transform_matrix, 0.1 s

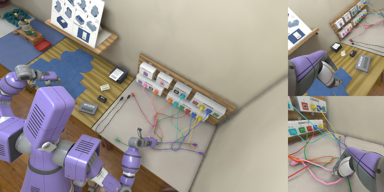R 381 -504 33, 50 1 -87, 1 -100 0, 0, tips 15 39 125, 16 54 126, 6 45 63, -10 43 56. L 459 220 264, 0 -1 -100, -82 57 -1, 15, tips 15 -25 124, 15 -68 125, 6 -43 75, -10 -40 67. Base. Camera -11 -427 1251, 51 5 -86, 27 -96 10
right matrix: 0.868 0.009 0.497 0.381 0.005 -1.000 0.009 -0.504 0.497 -0.005 -0.868 0.033; gripper: 0.000; thumb: 0.015 0.039 0.125; index: 0.016 0.054 0.126; middle: 0.006 0.045 0.063; ring: -0.010 0.043 0.056
left matrix: -0.573 -0.820 0.001 0.459 -0.820 0.573 -0.007 0.220 0.005 -0.005 -1.000 0.264; gripper: 0.015; thumb: 0.015 -0.025 0.124; index: 0.015 -0.068 0.125; middle: 0.006 -0.043 0.075; ring: -0.010 -0.040 0.067
base: 0.000 0.000 0.000

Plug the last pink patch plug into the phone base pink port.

right matrix: 0.868 0.011 0.497 0.381 0.007 -1.000 0.010 -0.506 0.497 -0.005 -0.868 0.029; thumb: 0.016 0.055 0.120; index: 0.019 0.038 0.120
left matrix: -0.573 -0.820 0.001 0.459 -0.819 0.573 -0.007 0.220 0.005 -0.005 -1.000 0.264; gripper: 0.016; thumb: 0.015 -0.025 0.125; index: 0.016 -0.068 0.126; middle: 0.006 -0.043 0.074
